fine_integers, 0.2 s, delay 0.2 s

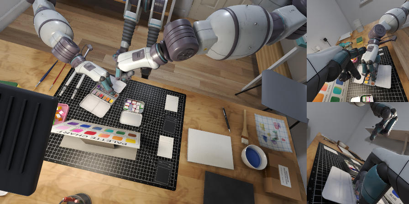R 607 4 28, 25 52 -82, 36 74 58, 0, tips 30 54 100, 26 59 153, 8 54 93. L 606 87 179, -4 -10 -99, -36 93 -8, 0, tips 81 -107 104, 24 -72 157, 8 -55 93. Base. Camera 947 177 654, -49 5 -87, -21 96 17
60651,374,2775,6410,28023,8879,0,2952,5377,10005,2591,5899,15337,820,5416,9334,60627,8686,17866,5685,-30288,1419,0,8111,-10739,10377,2375,-7180,15668,809,-5451,9284,0,0,0

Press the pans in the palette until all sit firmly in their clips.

60652,438,2503,6398,28044,8873,0,2983,5471,9929,2483,5946,15350,819,5415,9323,66150,2726,15585,2917,-30140,2336,0,3612,-5140,9676,2075,-7180,15568,807,-5449,9272,-1,-16,-2
